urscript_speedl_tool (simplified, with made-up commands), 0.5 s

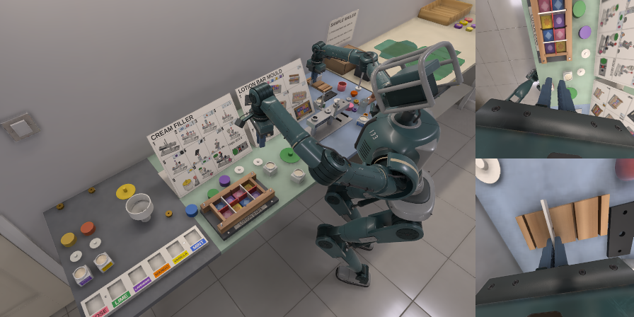R 420 1017 1576, 0 100 0, 60 0 -80, 3. L 49 746 766, 1 100 0, -33 0 95, 13. Base. Camera 1056, -3 73 68, 100 5 0

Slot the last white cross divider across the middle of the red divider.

right: speedl(in_tool([-0.010, 0.030, -0.109, 0.00, 0.00, -0.05]), a=5)
right: rq_move(255)
left: speedl(in_tool([0.000, 0.000, 0.000, 0.00, 0.00, 0.00]), a=5)
left: rq_move(225)
set_base([0.000, 0.000, 0.000])
